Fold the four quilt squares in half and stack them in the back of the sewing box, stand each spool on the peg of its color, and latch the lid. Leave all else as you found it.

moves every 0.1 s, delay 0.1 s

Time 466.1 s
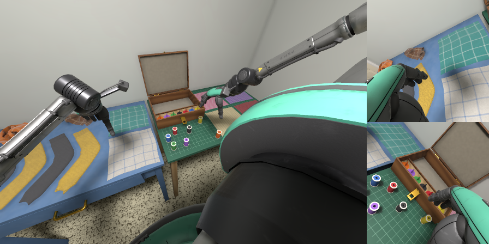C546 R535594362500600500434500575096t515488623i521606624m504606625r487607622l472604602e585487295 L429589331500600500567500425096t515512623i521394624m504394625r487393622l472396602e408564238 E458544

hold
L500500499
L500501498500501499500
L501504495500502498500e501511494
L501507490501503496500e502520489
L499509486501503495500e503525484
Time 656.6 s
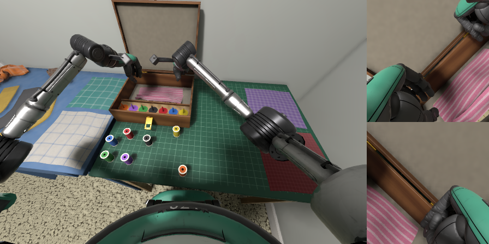C556 R494600381498599510491490599000t521544580i517548625m506544575r490540566l477539560e553571289 L448588369504599514467514407019t515470625i521436625m504436625r487436622l472435610e396567270 E500548

R501515504
R501516504
R501517503
R501516502
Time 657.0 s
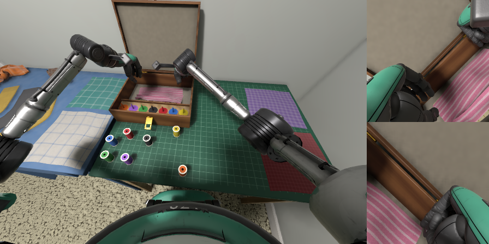C556 R495608383498599510491490599000t521544580i517548625m506544575r490540566l477539560e552572288 L448588369504599514467514407019t515470625i521436625m504436625r487436622l472435610e396567270 E500548

R500513501
R501512500
R501510501
hold
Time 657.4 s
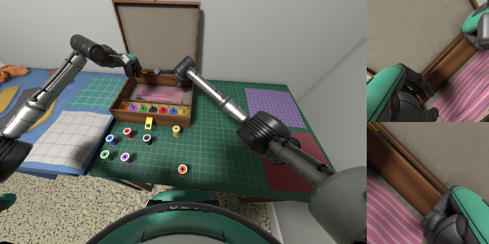C556 R495612383498599511491489599000t521544580i517548625m506543574r490540566l477539560e551574288 L448588369504599514467514407019t515470625i521436625m504436625r487436622l472435610e396567270 E500548

hold
R501501501
hold
R501501501500500500500m500501501
R501502500502500500500
R501503499503500500500
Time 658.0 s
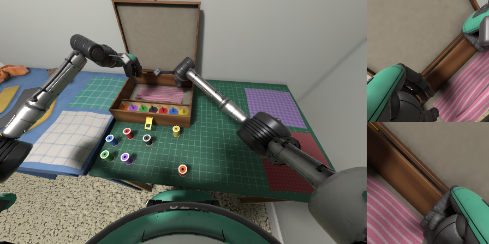C556 R495612383498599513491487599000t521544580i517548625m506543574r490540566l477539560e552574287 L448588369504599514467514407019t515470625i521436625m504436625r487436622l472435610e396567270 E500548

R501503499504500500500m500501501
R501502499504500500500
R501502498504500500500m500501500
R501501498504500500500e507503498
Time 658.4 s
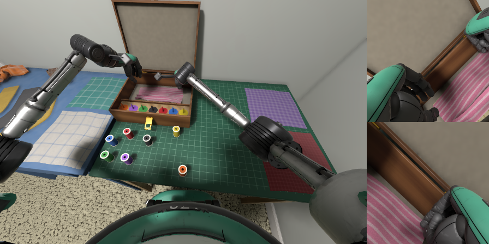C556 R495613383499598519491481598000t521544580i517548625m506544575r490540566l477539560e554577285 L448588369504599514467514407019t515470625i521436625m504436625r487436622l472435610e396567270 E500548

R501501498504500499500m500500499
R501501498504500499500m500499500
hold
hold
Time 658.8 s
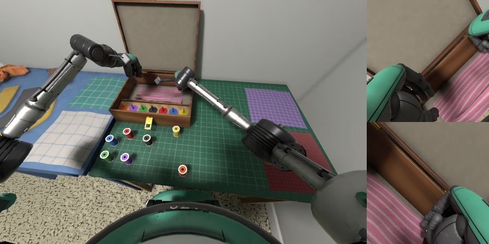C556 R495614382500597524491476597000t521544580i517548625m506544575r490540566l477539560e556578284 L448588369504599514467514407019t515470625i521436625m504436625r487436622l472435610e396567270 E500548

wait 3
R500500500
hold
hold
R500500500
hold
R500501499
hold
hold
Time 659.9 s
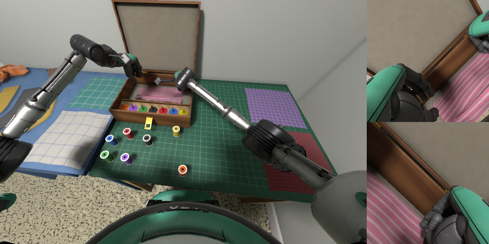C556 R495614382499597524491476597000t521544580i517548625m506544575r490540566l477539560e556578284 L448588369504599514467514407019t515470625i521436625m504436625r487436622l472435610e396567270 E500548

hold
R500500500
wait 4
R500500500
hold
R500501500
hold
hold
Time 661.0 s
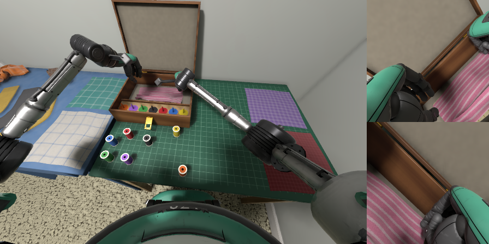C556 R495615382500597524491476597000t521544580i517548625m506544575r490540566l477539560e556578284 L448588369504599514467514407019t515470625i521436625m504436625r487436622l472435610e396567270 E500548

hold
R500500499
R501501499
R501501500
hold
R500500500
hold
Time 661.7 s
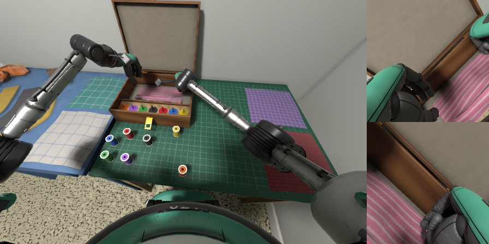C556 R495616382499597524491476597000t521544580i517548625m506544575r490540566l477539560e556578284 L448588369504599514467514407019t515470625i521436625m504436625r487436622l472435610e396567270 E500548

R500501499
hold
hold
R500500500
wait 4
R500500500
hold
hold
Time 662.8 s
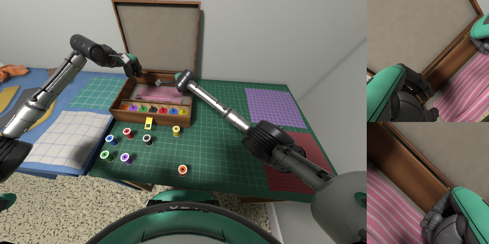C556 R495616382500597524491476597000t521544580i517548625m506544575r490540566l477539560e556579284 L448588369504599514467514407019t515470625i521436625m504436625r487436622l472435610e396567270 E500548

R500501500
hold
hold
R501500499
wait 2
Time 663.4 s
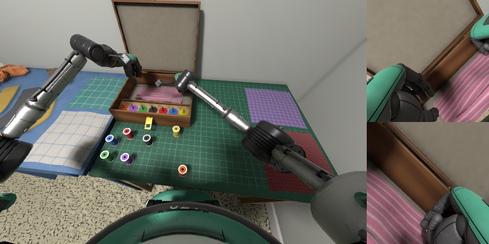C556 R496617382500597524491476597000t521544580i517548625m506544575r490540566l477539560e556579284 L448588369504599514467514407019t515470625i521436625m504436625r487436622l472435610e396567270 E500548

R500501500
hold
hold
R500500499
hold
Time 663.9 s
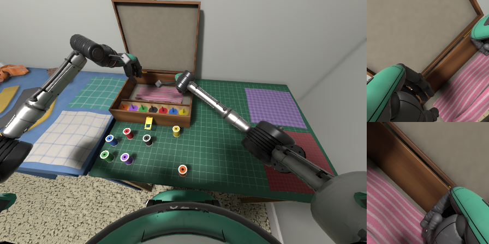C556 R496617382499597524491476597000t521544580i517548625m506544575r490540566l477539560e556579283 L448588369504599514467514407019t515470625i521436625m504436625r487436622l472435610e396567270 E500548

R500500500
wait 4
R500500500
R500501500
hold
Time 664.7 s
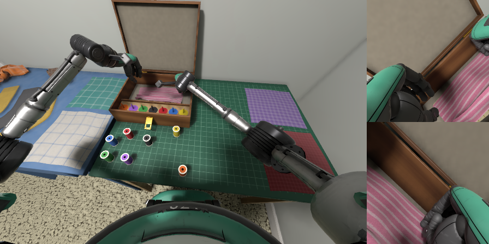C556 R496617382500597524491476597000t521544580i517548625m506544575r490540566l477539560e556579283 L448588369504599514467514407019t515470625i521436625m504436625r487436622l472435610e396567270 E500548

R500501499
hold
hold
R501500500
R501501500
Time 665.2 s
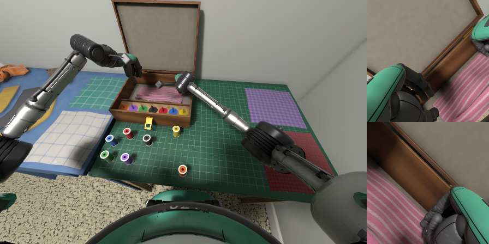C556 R496618382500597524491476597000t521544580i517548625m506544575r490540566l477539560e556579283 L448588369504599514467514407019t515470625i521436625m504436625r487436622l472435610e396567270 E500548

hold
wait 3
R500501498
R500501496
R500500495
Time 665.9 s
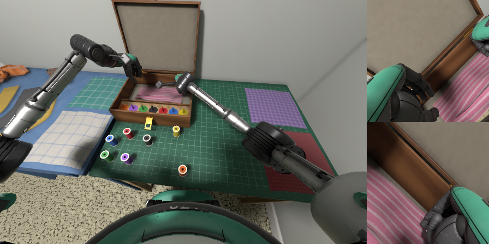C556 R496618381499597524491476597000t521544580i517549625m506544575r490540566l477539560e556580283 L448588369504599514467514407019t515470625i521436625m504436625r487436622l472435610e396567270 E500548

R500500494
R499500494i500498499
R499500494
R500500494
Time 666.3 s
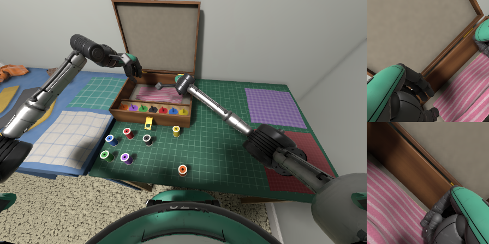C556 R495618379500597524491476597000t521544580i517548625m506544575r490540566l477539560e557581282 L448588369504599514467514407019t515470625i521436625m504436625r487436622l472435610e396567270 E500548

R500500495
R499500494i500498499
R499500494
R500500494i501496499
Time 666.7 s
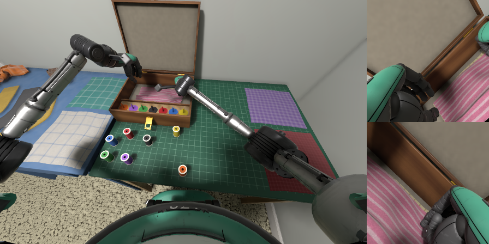C556 R495618376500597524491476597000t521544580i517548624m506544575r490540566l477539560e558582281 L448588369504599514467514407019t515470625i521436625m504436625r487436622l472435610e396567270 E500548

R500500494i501495498
R500500496i501494498
R500500498i501495498
hold
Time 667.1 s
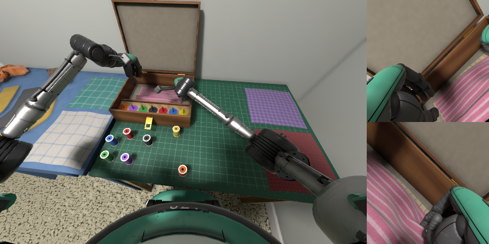C556 R495618374499597524491476597000t521544580i518543623m506544575r490540566l477539560e559583280 L448588369504599514467514407019t515470625i521436625m504436625r487436622l472435610e396567270 E500548

Ri500497498
hold
R500499500i500501500
Ri499506503
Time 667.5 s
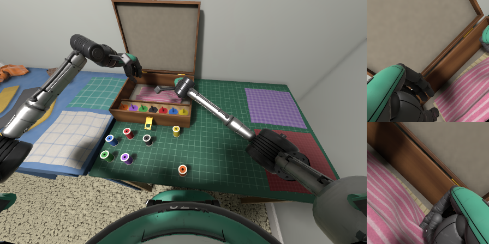C556 R495618374500597524491477597000t521544580i519540621m506544575r490540566l477539560e559583280 L448588369504599514467514407019t515470625i521436625m504436625r487436622l472435610e396567270 E500548

Ri499507504
R500498500
R500494500i499503501
R500489500
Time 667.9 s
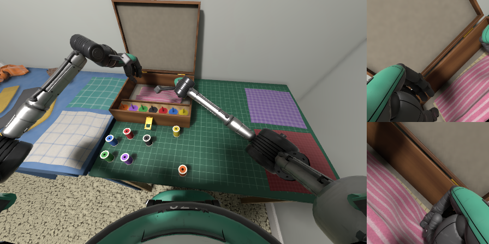C556 R495618374500597524491477597000t521544580i518547624m506544575r490540566l477539560e559583280 L448588369504599514467514407019t515470625i521436625m504436625r487436622l472435610e396567270 E500548

R500484500
R500481499i500501500
R500478499
R500477499
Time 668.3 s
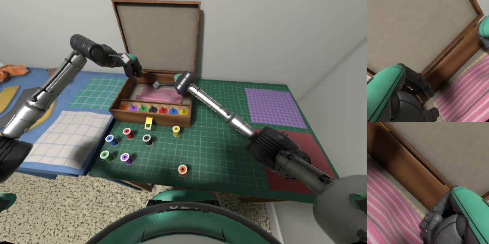C556 R495612374499597524491476597000t521544580i517547624m506544575r490540566l477539560e559582281 L448588369504599514467514407019t515470625i521436625m504436625r487436622l472435610e396567270 E500548

R500477499499499500500
R500478496497499500500
R500478494496499500500i500502501
R499478491496499500500
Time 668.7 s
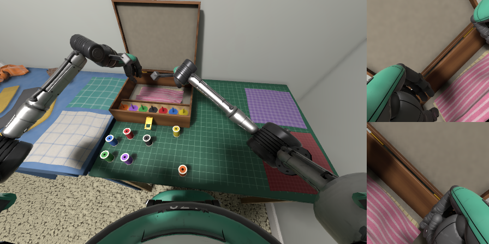C556 R495601373499598521490479597000t521544580i518546624m506544575r490540566l477539560e560579283 L448588369504599514467514407019t515470625i521436625m504436625r487436622l472435610e396567270 E500548

R499478489497499500500
R499480488497499500500e503494505
R500483489497499500500
R500487491497499500500
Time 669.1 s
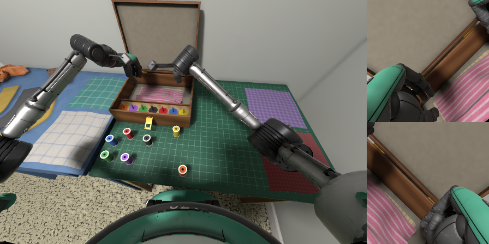C556 R494592369499599517489483598000t521544580i518548625m506544575r490540566l477539560e560577285 L448588369504599514467514407019t515470625i521436625m504436625r487436622l472435610e396567270 E500548

R499490493
R499494495
R499497498499500500500
hold
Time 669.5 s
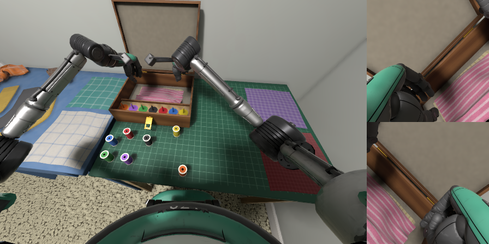C556 R494588365498599515488485598000t521544580i518548625m506544575r490540566l477539560e560576286 L448588369504599514467514407019t515470625i521436625m504436625r487436622l472435610e396567270 E500548

hold
hold
Rt500500503i499504501m500500501
Rt499497520i498519504m499501513r500499506l501499501
Rt497478539i500534504m498512533r499504530l501497516
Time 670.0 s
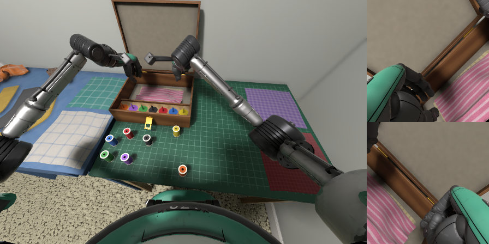C556 R494588365498599514488486598000t521544582i517549625m506543576r490540566l477539560e560576286 L448588369504599514467514407019t515470625i521436625m504436625r487436622l472435610e396567270 E500548

Rt495455539i501550499m498542546r498526550l498513540
Rt496451523i503536498m499553535r498563546l495548545
Ri504524496m500544515r499562524l494562526
Rt499483498i503514497m500526502r500535505l497545504
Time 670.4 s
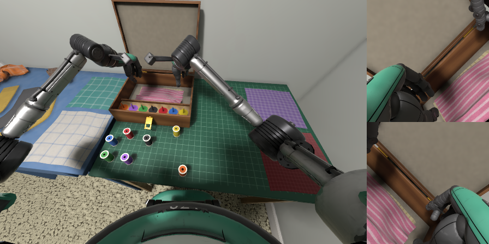C556 R494588365498599514488486598078t516499625i518596627m504588625r488581623l474567609e560576286 L448588369504599514467514407019t515470625i521436625m504436625r487436622l472435610e396567270 E500548

Rm500513500r500514498l500521494
Rl500511495
Rt501500500i501500500m500500499r500502499l499506497 L501499500t500501500i500499500m500499500r500498500l500498499
R504499500500499500500t500501501i500499501m500498500 L504499499500499500500t500507500i500493500m500493500r500493500l500492499
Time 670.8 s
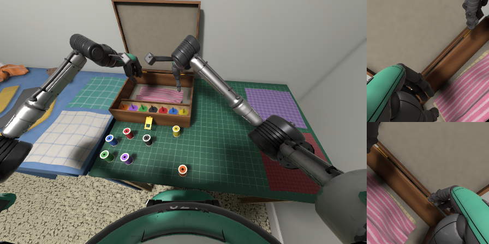C556 R494588365498599514488486598096t515488623i521606624m504606626r488606622l472602603e560576286 L448588369504599514467514407019t515470625i521436625m504436625r487436622l472435610e396567270 E500548

R509499500r500499500 L509499499499498500500t500512500i500488500m500488500r500490500l500488500
R516498500500498500500 L516498498499497500500t500516500i500484500m500485500r500489500l500484500
R521498501499496500500 L522497498499497500500t500518500i500483500m500483500r500487500l500483500
R526497502499495500500 L528498497499496500500t500518500i500482500m500482500r500484501l501487499
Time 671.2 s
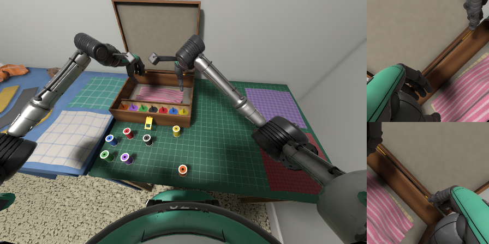C556 R499588365498599514485486598096t515490623i521603625m504604625r488605621l472602603e565576285 L453588369504599513470513405047t515484625i521422625m504422626r487425622l472419609e399568273 E500548

R530497502499495499500 L532497497499495500500t500518500i500483500m500482500r500483500l501489497
R532497502499495499500 L534497496499495500500t500518499i500483499m500482500r500482499l500488495
R532498502499494500500 L534497496499495500500r500487499l499489495
R532497502499494500500 L533497496499494499500r500490499l499492496
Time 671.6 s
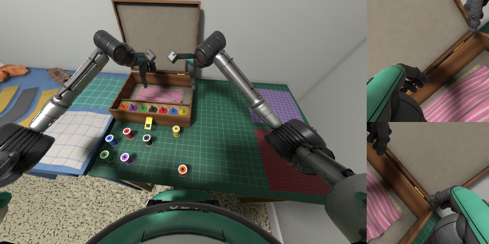C556 R510587366498599512479488597096t515490623i521603625m504604626r488605621l472602603e573576283 L465587367503599511476512404088t515505625i521402625m504402626r487405622l473404607e405569277 E500548

R532497503499495499500 L533497496499494499500
R532497502499495499500 L533497496499495500500r500497500
R532497502499495500500 L533497497498495500500
R532497502499495500500 L533497497498495500500
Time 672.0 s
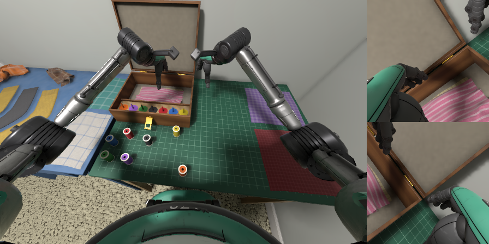C556 R526585367498599511469489595096t515490623i521603625m504604626r488605621l472602603e584575279 L481585365503599510485510402096t515510624i521396625m504396626r487395621l472397603e418571284 E500548

R532497502499494499500e520492494 L533496496499495499500
R532497503499494499500 L534497496499495499500
R532496503499495500500 L533497497499495500500
R529497502499496500500 L530498496499495500500e524494509
